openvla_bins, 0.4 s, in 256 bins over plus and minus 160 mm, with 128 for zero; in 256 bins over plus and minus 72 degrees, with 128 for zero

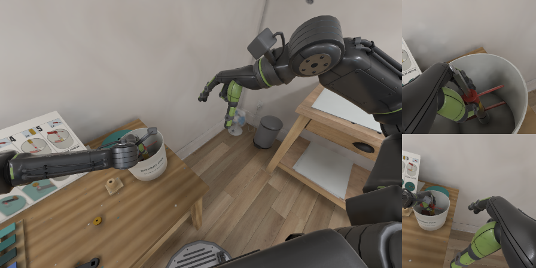R 37 -65 379, -38 71 59, -51 -69 51, 96, tips 15 -12 123, 24 105 124, 6 106 125, -10 40 66, -22 39 59. L -255 64 613, 11 40 91, 70 62 -36, 21, tips 15 -27 124, 23 -64 125, 6 -64 125, -10 -43 56, -22 -42 51. Base. Camera 621, 0 -70 -71

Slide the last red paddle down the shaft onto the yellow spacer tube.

128 128 128 128 128 128 255 128 128 128 128 128 128 128 128 128 128 128 128 128 128 128 128 128 128 128 128 128 89 128 140 130 128 120 129 128 118 129 128 128 129 128 129 129 128 128 128
